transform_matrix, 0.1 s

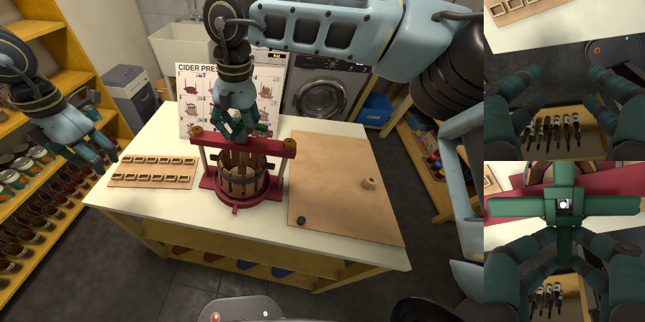R 470 -14 1128, -1 0 -100, -43 -90 0, 10, tips 19 -13 130, 19 13 130, -19 13 130, -19 -13 130. L 422 300 1105, 0 0 -100, -40 -91 0, 43, tips 19 30 131, 19 -30 131, -19 -29 131, -19 29 131. Base. Head -4 50. Camera 131 -4 1421, 64 -5 -77, -7 -100 0
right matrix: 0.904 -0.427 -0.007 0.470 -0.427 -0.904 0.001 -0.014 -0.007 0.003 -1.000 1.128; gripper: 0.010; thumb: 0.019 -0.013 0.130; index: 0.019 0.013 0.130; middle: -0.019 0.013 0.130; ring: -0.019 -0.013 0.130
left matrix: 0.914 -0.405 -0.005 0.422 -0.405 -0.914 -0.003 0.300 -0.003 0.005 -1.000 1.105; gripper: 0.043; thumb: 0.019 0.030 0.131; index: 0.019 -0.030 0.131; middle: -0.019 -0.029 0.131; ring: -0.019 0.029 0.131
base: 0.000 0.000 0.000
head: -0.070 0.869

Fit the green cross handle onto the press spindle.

right matrix: 0.904 -0.427 0.001 0.469 -0.427 -0.904 -0.005 -0.014 0.003 0.005 -1.000 1.121; gripper: 0.000; thumb: 0.019 0.003 0.123; index: 0.019 -0.014 0.114; middle: -0.019 -0.014 0.114; ring: -0.019 0.014 0.115
left matrix: 0.914 -0.405 -0.004 0.421 -0.405 -0.914 -0.002 0.300 -0.003 0.004 -1.000 1.105
